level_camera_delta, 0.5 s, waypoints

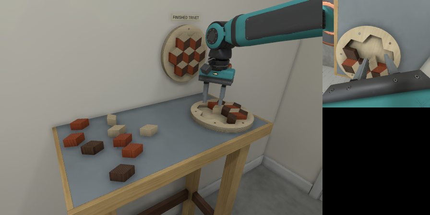R 195 274 633, 0 100 0, -88 0 47, 45. Camera 342, 1 44 90, 100 -2 0

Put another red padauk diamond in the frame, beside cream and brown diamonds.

R313499388499497501500
